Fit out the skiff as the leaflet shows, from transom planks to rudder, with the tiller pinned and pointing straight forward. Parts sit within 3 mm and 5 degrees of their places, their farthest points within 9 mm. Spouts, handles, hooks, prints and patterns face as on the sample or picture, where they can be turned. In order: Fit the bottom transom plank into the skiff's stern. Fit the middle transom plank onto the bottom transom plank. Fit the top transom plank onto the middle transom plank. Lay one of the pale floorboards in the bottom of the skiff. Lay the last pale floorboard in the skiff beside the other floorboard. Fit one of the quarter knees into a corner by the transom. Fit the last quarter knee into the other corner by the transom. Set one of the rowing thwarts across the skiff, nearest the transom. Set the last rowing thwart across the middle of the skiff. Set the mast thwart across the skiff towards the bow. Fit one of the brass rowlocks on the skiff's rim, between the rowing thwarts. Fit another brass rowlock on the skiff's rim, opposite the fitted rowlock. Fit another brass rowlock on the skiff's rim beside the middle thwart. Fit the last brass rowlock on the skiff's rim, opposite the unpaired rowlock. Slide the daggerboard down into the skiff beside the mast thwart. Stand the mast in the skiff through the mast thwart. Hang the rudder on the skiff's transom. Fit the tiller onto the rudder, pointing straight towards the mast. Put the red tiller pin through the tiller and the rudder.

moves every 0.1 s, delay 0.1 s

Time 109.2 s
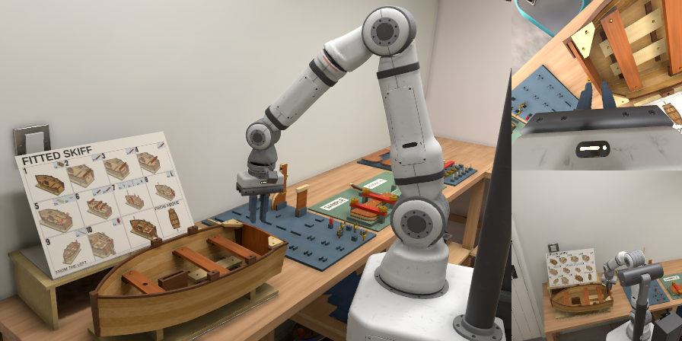C518 R510634551498600504406500465017e572513518

R539505539500508499500
R540506539500507499500
R539507539500507500500
R539508539500508500500
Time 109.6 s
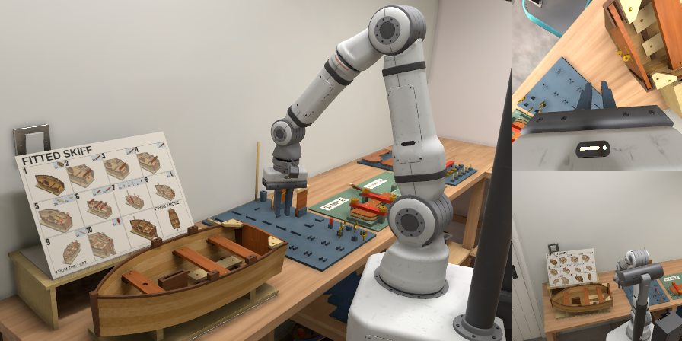C518 R527636568499600503403500476017e577512522

R539509540500508499500
R539510540500507499500
R539511539500507499500
R538512539500508499500
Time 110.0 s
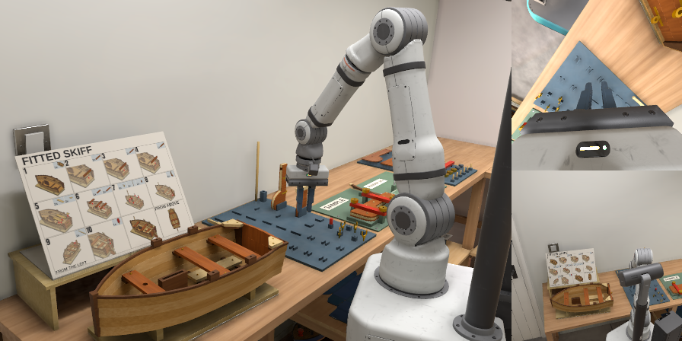C518 R544640584499600502401499487017e580514530

R537513539500508499500
R537516539499507499500
R537519538499507500500
R536523537500507500500
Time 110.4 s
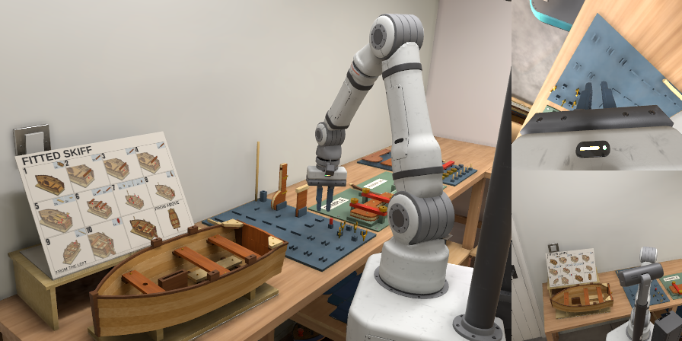C518 R560646600500600501400500498017e582517543

R532528533500507499500
R526532527500507499500
R516529517500505500500
R507521508500503500500
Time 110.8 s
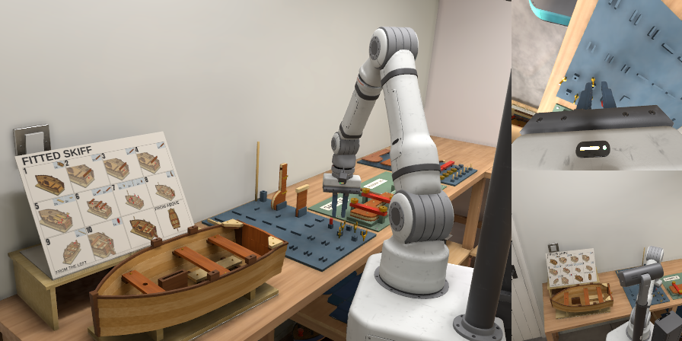C518 R574657614500600500400500508017e586525559

R501513502
R499508501
hold
hold
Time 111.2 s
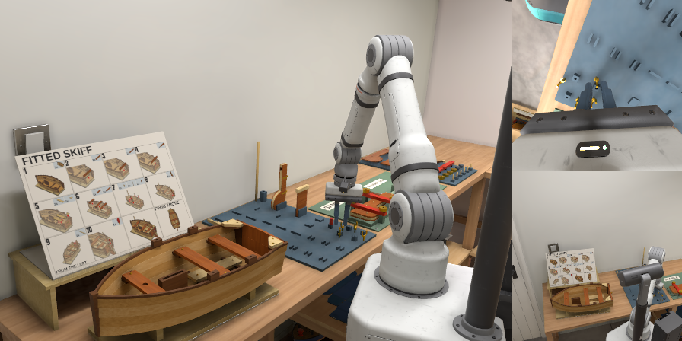C518 R576664616500600499401500511017e586529565

hold
R500500500
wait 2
R501510499
R501518499
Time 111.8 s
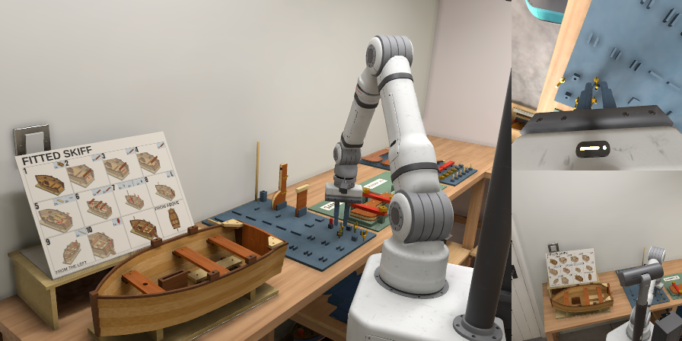C518 R576665616500600500401500511017e586529565

R500517500
R500510500
hold
hold
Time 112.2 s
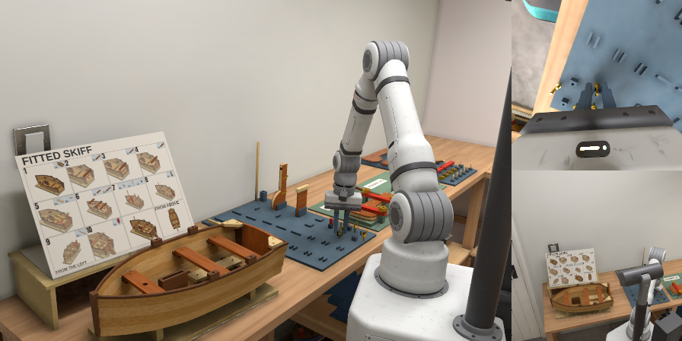C518 R576671616500600500401500511017e585533569

R500500500500500500483
hold
hold
hold
hold
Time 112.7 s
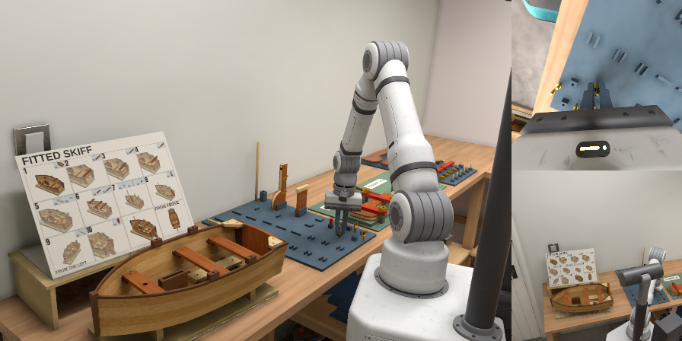C518 R576671616500600500401500511005e585533569

hold
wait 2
R500491500
R498482499
R488475492500503500500
